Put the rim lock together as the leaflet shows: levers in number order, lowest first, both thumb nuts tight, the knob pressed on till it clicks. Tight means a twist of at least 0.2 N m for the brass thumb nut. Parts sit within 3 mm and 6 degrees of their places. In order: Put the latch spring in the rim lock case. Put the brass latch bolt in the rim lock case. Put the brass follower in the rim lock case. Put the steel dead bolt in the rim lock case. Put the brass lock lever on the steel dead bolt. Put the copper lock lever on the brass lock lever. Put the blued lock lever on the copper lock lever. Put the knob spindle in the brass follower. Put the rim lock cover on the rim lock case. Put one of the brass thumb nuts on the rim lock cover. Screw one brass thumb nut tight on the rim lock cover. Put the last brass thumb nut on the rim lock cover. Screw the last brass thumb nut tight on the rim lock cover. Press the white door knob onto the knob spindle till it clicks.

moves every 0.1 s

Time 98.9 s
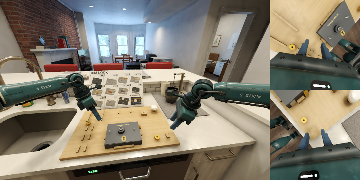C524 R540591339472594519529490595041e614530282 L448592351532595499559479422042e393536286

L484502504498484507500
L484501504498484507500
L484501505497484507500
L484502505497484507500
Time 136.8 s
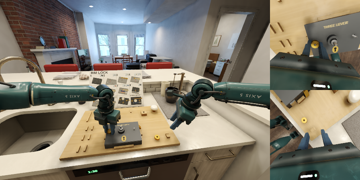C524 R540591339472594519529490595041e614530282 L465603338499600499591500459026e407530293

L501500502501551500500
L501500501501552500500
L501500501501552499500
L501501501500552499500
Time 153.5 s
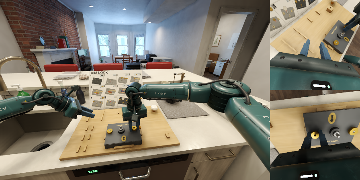C524 R494602342499600499402499482026e564537315 L441588355559570541557500418034e372546266

R501500501500554500500
R501500501500554499500
R501500501500555499500
R501500501500555499500e498490498
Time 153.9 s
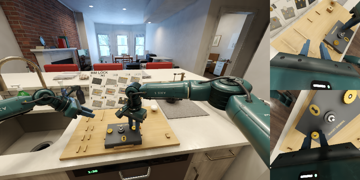C524 R494602342499600499414500551026e564536315 L441588355559570541557500418034e373546266

R501500501500555499500
R501500501500555499500
R501500501500554500500
R501500500500554500500
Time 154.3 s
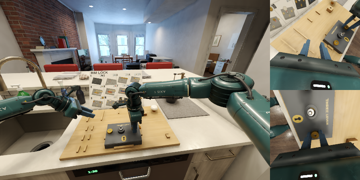C524 R494603342499600499488500599026e563532314 L441588355559570541557500418034e373546266

R501500500500555500500
R501500500500555500500e496490498
R501500500499555500500
R501500500499555500500
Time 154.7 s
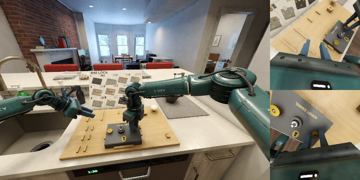C524 R494603342499600500565501576026e562529313 L441588355559570541557500418034e373546266

R501500500500554500500
R501500500500554500500
R500500500499554500500e495489497
R500500499499554500500
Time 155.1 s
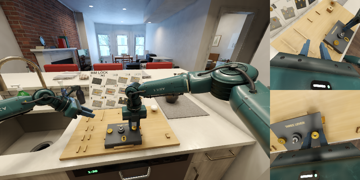C524 R494603342500600499600500504026e560525312 L441588355559570541557500418034e373546266

R500500499500554500500
R500499499500554500500
R500499499500554500500
R499499500500554500500e492488495
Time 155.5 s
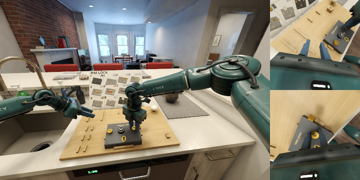C524 R495603342500600499578500438026e558521311 L441589355559570541557500418034e372546266

R499499500500554500500
R499499500500554500500
R499499500500550501500
R499499500500531501500
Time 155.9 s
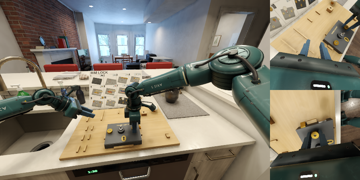C524 R495603342500600499500499400026e555516309 L441588355559570541557500418034e372546266

R499499500500511500500
hold
hold
R499499500500499500510
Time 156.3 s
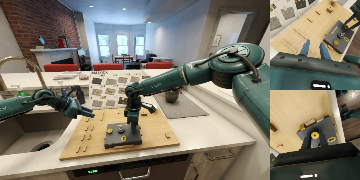C524 R495603342500600499490499401026e554515308 L441588355559570541557500418034e372546266

R499499500500499500508
hold
hold
R500500500500496500500
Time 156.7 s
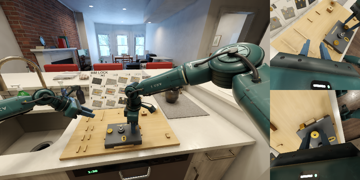C524 R494602342500600499490499400034e554515308 L441588355559570541557500418034e372546266

R500500500500477500500
R500501500500457500500
R500501500500448500500
R501500501500446500500
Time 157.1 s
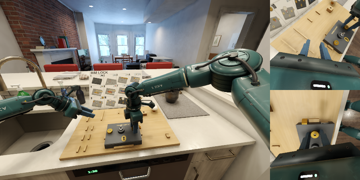C524 R494603342500600499543500410034e557519310 L441588355559570541557500418034e372546266

R501500500500446500500
R500500500500446500500e505508503
R500500500500446500500
R500500500500446500500
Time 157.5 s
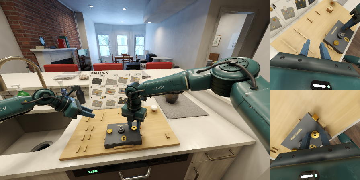C524 R494603342500600499595500470034e559523312 L441588355559570541557500418034e373546266

R500501500500446500500
R500501500500446500500
R500500500500446500500
R500500500500446500500
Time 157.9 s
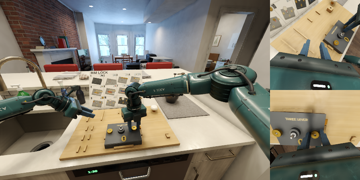C524 R494603342500600499587501549034e561528313 L441588355559570541557500418034e372546266

R500500501500446500500e503505501
R501500500500446500500
R500500500500445500500
R500500500500445501500
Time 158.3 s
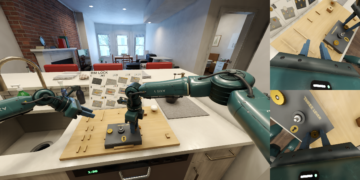C524 R495603342500600499533501594034e562531314 L441589355559570541557500418034e372546266

R500500500500446500500
R500500500500446500500
R500501500500446500500e500504501
R501500500500446500500
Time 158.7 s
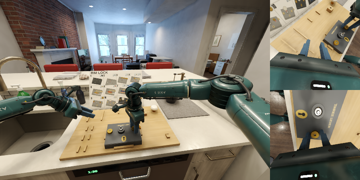C524 R494603342500600499445500583034e564534314 L441589355559570541557500418034e372546266

R500500500500446500500
R500500500500446500500
R500500500500446500500
R500500500500446500500
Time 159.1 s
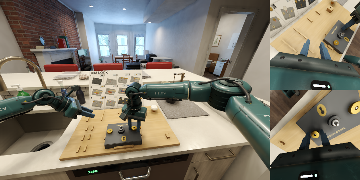C524 R495603342500600499401500517034e564537315 L441588355559570541557500418034e372546266

R500500500500446500500
R500501500500446500500e500501500
R500500500500446500500
R500500499500449500500
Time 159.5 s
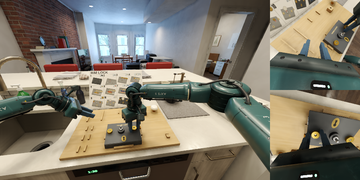C524 R495603342499600499415499448034e565538315 L441588355559570541557500418034e372546266

R500500500500468500500
hold
hold
R500500500500500500500
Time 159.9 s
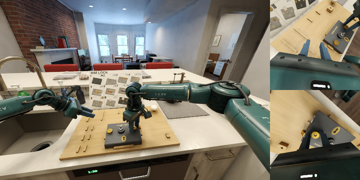C524 R495603342499600499441499419034e565539315 L441588355559570541557500418034e373546266

hold
hold
R500500500500500500466
hold
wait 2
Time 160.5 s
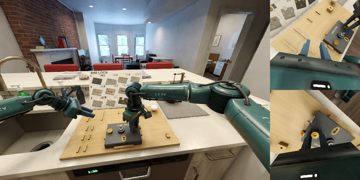C524 R494603342499600499441499419024e565539315 L441588355559570541557500418034e373546266

R500500501500504500500
R500500501500523500500
R500500501500543500500
R501500501500553500500
